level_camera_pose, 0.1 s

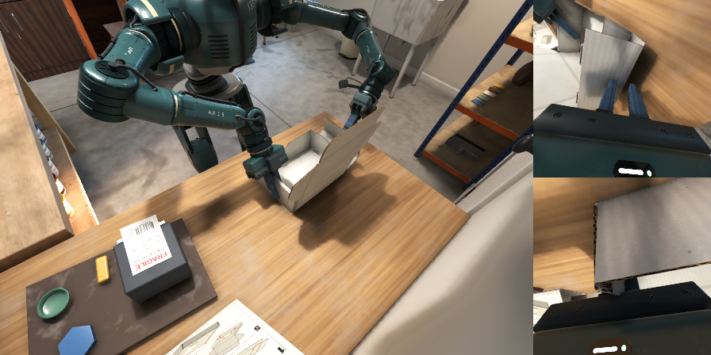R 63 581 412, 39 80 -45, 76 0 65, 9. L 280 544 623, -44 70 -56, 43 72 55, 22. Base. Camera 610, 4 78 62, 100 -5 0
R516645353539580455576500565009 L570636406456570444543572555022 B500500500

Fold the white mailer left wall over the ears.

R516647353540579453576500565000 L565635400449570450550572549057
